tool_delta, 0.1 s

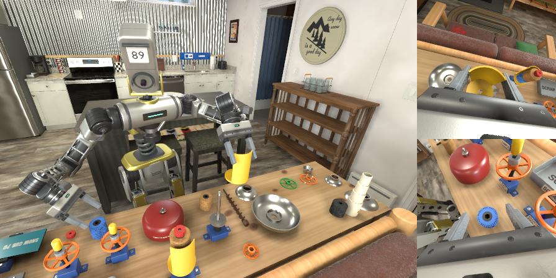R -419 579 513, 71 71 2, 3 0 -100, 83. L 123 341 545, 28 71 -65, -92 0 -40, 68. Base. Camera 685, 1 45 89, 100 -2 0

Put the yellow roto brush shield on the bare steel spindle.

R493499507 L502511502500500500490 B500500500
